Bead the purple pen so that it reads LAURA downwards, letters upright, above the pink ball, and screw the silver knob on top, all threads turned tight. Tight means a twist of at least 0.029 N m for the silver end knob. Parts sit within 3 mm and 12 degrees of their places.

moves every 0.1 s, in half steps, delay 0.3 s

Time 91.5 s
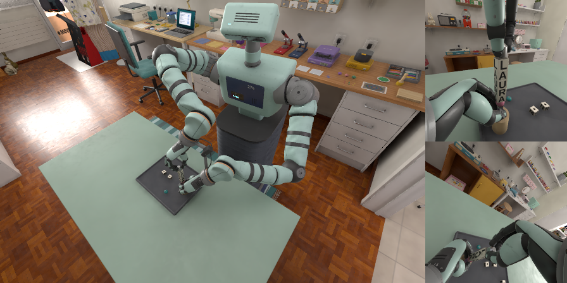C547 R464631346500600501407500464012t513528604i518552605m504553604e455566418 L463660346446570546565500576006t513471604i518453605m504453605e571655355

R500500504498388498500m500501501
R498500504498390498500t500499500
R496502504500390498500
R496502502500390498500
R498502502498390498500
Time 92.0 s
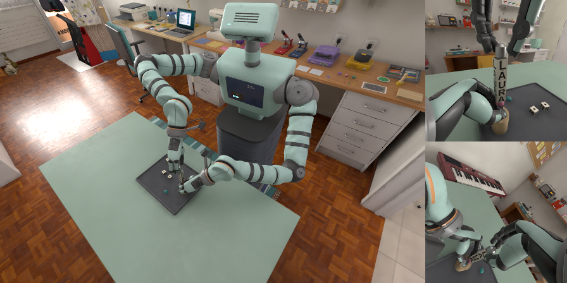C547 R464631347499600501483501401022t513522604i518557605m504557605e431578432 L463660346446571546565500576006t513471604i518453605m504453605e571655355

R500502502498390498500
R500502502500390498500
R502502502500414498500t500504500i500495500m500495500
R504502502500456498500
Rt500504500i500495500m500494500
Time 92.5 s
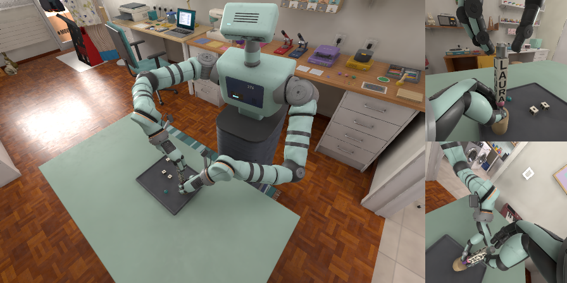C547 R463631347499600500577501436022t513522604i518557605m504557605e427596432 L463660346446571546565500576006t513471604i518453605m504453605e571655355

Rt500503500i500495500m500494500
R502502504500502500500t500503500i500495500
R502502502t500503501
Rt500501500i500499499
Rt500505498i499497498m500498498
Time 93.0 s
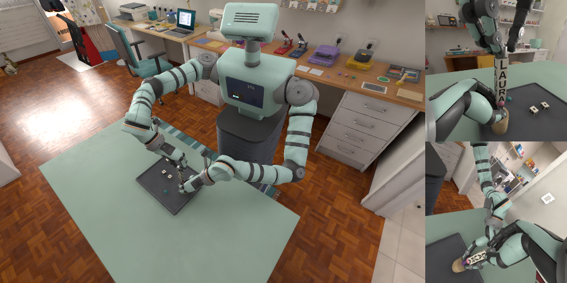C547 R463631347500600500592500461011t513526604i518551606m504550606e433600425 L463660346446571546565500576006t513471604i518453605m504453605e571655355

Rt501509497i499495498m500496498
Rt501509497
R502500502500508500500t501509497i500495498
R502500502500546500500t500507498i500495499
R502502502500588502500i500496499e461468550
R502502504500606500500t500508498i500495499m500495498
